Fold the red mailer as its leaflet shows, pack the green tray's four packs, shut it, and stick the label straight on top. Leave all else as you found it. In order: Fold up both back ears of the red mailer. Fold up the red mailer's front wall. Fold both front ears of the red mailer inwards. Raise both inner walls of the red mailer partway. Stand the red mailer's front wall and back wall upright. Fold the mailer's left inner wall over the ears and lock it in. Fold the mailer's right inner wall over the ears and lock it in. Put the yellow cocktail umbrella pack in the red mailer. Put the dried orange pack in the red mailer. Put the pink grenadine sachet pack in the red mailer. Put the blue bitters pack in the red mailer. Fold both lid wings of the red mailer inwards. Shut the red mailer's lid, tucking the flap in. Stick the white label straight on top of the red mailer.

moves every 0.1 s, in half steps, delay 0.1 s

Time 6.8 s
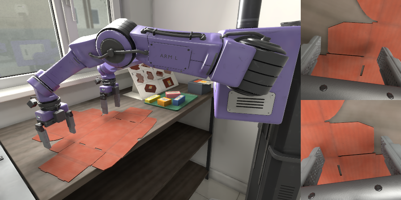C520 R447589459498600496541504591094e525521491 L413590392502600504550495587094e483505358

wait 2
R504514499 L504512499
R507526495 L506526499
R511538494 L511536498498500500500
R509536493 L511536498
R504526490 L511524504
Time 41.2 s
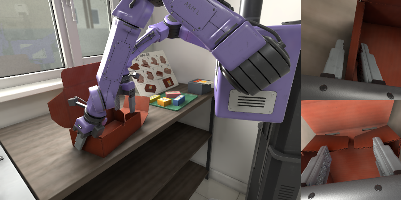C520 R469579431499600500589501455070e527492482 L436591383452586517548510587025e504472368

L499492508517500497500
hold
L495498503
hold
hold
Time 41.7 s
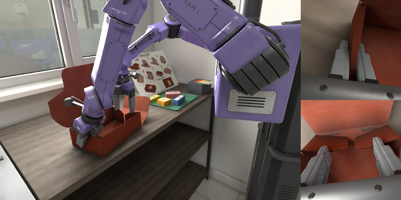C520 R469579431499600501589501455071e527492482 L436589384454586524548501588012e501470358

hold
L496510501499498504509e506506534
L496518499497498506500e509514554
L494524497493498507500
L494526497489498506509
L496534497491498507500
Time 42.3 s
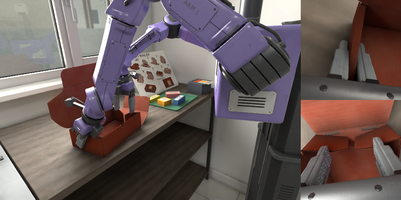C520 R469579431499600500589501455070e526492482 L435590384452585522548504588014e502471364

L494538497493498507509
L494538497495498507500
L494538497495496507509
L494536499
L494534499499496508500
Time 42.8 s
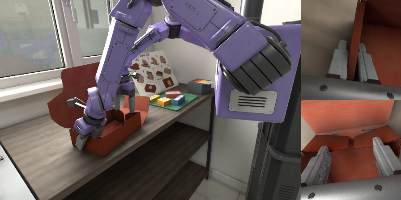C520 R469579431498600500589501455070e526493482 L435592384452586518549509587017e502472367

Le507530556
hold
L494534499499496508519e504528549
L492530497494496511500
L491524494489496514500
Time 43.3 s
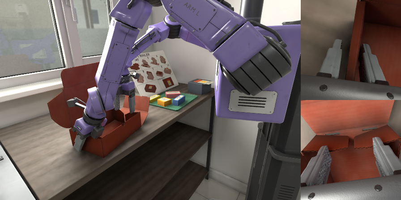C520 R469579431499600500589501455070e527493482 L436592383453587516549511587035e502472367

hold
L490524498498496514500
hold
hold
L492522499504494511485
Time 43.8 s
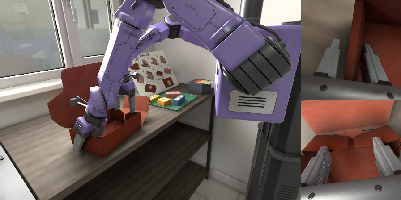C520 R469579431499600500589501455070e527493482 L435592383451586512550516585036e504473371

L494512501511494506500
L495500505518494501464
L493500505522494500500e492496476
R494502499 L492506497496500501500e508504522
Le518508558
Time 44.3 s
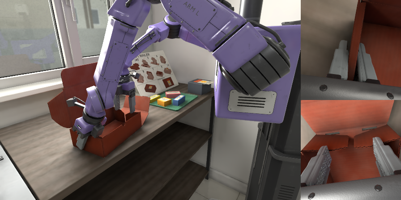C520 R469579430499600501589501455071e527492482 L436591384455587520548504587013e501471360

L495508495482502509500
hold
hold
hold
hold
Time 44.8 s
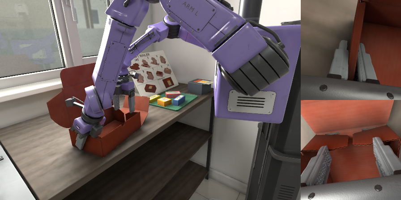C520 R468579430499600500589501455070e527492482 L435591384454587518549508587014e502471362

R498504502
hold
hold
L500506500499496508500
L502506502507494507500
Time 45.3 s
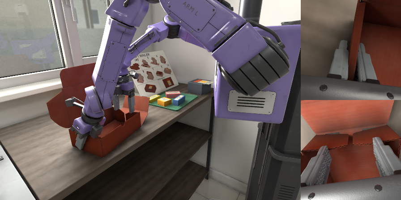C520 R468579431499600501589501455070e527492482 L435591383454587519549507587014e502471362

L500506502509494508500
L498506502
hold
hold
L496514501496498511507
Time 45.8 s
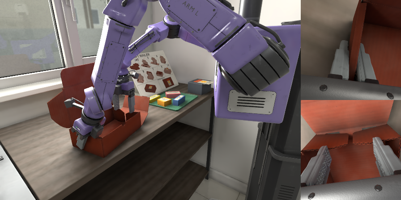C520 R468579431499600501589501455070e527492482 L436591384455587522548503588013e501471359

L496518501494498513500
L496526499491498515507
L498532500492496513507
L498536500494496511507
L498538500496496510507
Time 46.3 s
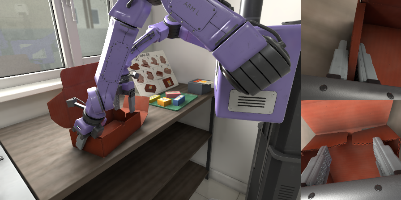C520 R469579431499600500589501455070e526492482 L435592384452586518548508587016e502472366

L498538500496496510507
hold
hold
hold
hold
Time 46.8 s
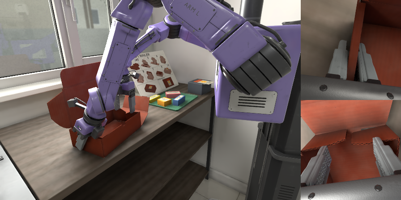C520 R469579431499600500589501455070e526493482 L435592384451586518548510587016e503472368

hold
L498530500492496511524
L498528500490496512500
Le522530575
Le508524546
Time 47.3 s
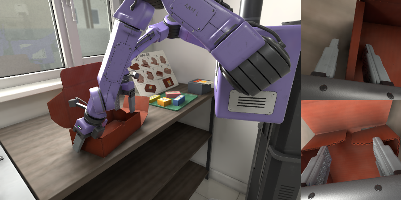C520 R469579430499600500589501455070e527493482 L435592383450586513549515586040e505473372

Le499520526
hold
L498522502500494510500e504518535
L498514502494496513500e520520560
L496508499491496517500e530520574
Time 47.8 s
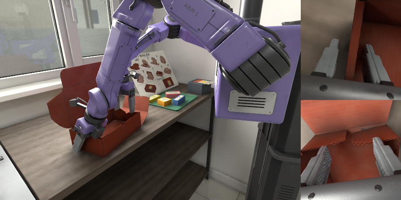C520 R469579430499600500589501455070e527492482 L435592383450586511548517586040e504473370

Le528520570
hold
hold
hold
R506484499 L499512506519496497500
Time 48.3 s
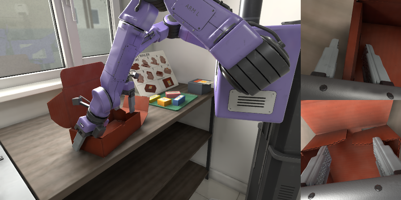C520 R468579431499600501589501455070e527492482 L435592383446584508547522585040e507473376

R514464500500496502496 L500510512532498489484
R518446501505472509500 L498510510532498489500
R520440503513444517480e528464525 L495508505519498497474
R518444511521420520500
R518450523525410521481 Le499510516
